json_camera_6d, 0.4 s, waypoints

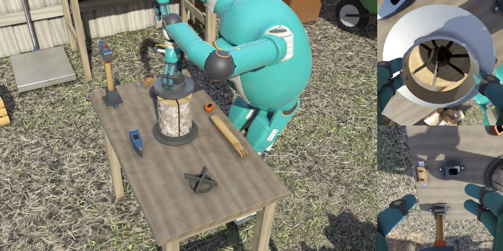R -114 -455 1824, 1 78 63, 40 57 -71, 63, tips 0 -40 146, 12 39 146, -12 39 146. L -56 -181 1637, 0 78 63, 36 -59 73, 87, tips 0 52 145, 12 -52 147, -12 -51 147. Base. Camera 1879, -1 -77 -63
{"right": {"position": [-0.114, -0.455, 1.824], "rotation": [0.915, -0.258, 0.311, 0.404, 0.573, -0.713], "gripper": 0.063, "thumb": [0.000, -0.040, 0.146], "index": [0.012, 0.039, 0.146], "middle": [-0.012, 0.039, 0.146]}, "left": {"position": [-0.056, -0.181, 1.637], "rotation": [-0.932, -0.228, 0.281, 0.362, -0.586, 0.725], "gripper": 0.087, "thumb": [0.000, 0.052, 0.145], "index": [0.012, -0.052, 0.147], "middle": [-0.012, -0.051, 0.147]}, "base": [0.000, 0.000, 0.000]}

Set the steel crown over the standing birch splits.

{"right": {"position": [-0.114, -0.455, 1.824], "rotation": [0.915, -0.258, 0.310, 0.403, 0.578, -0.709], "gripper": 0.063, "thumb": [0.000, -0.041, 0.146], "index": [0.012, 0.040, 0.146], "middle": [-0.012, 0.040, 0.146]}, "left": {"position": [-0.056, -0.158, 1.653], "rotation": [-0.931, -0.218, 0.293, 0.365, -0.587, 0.723], "gripper": 0.072, "thumb": [0.000, 0.012, 0.138], "index": [0.012, -0.020, 0.144], "middle": [-0.012, -0.019, 0.143]}, "base": [0.000, 0.000, 0.000]}
